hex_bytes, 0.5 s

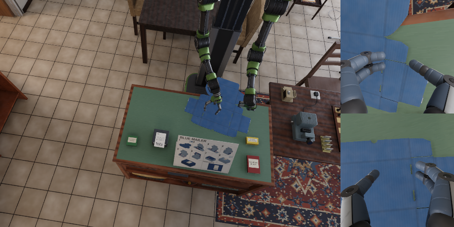R 419 1719 839, -26 82 -51, -93 -7 36, 76, tips 0 -47 146, 12 46 147, -12 46 147. L 697 1720 880, -12 94 32, 93 22 -29, 44, tips 0 31 129, 12 -30 131, -12 -30 131. Base. Camera 1797, 5 90 43, 100 -5 0

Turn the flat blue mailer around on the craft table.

80479683A800800800650800800800800800800800800800800800800800800800A62800800800800800800800800800800800800
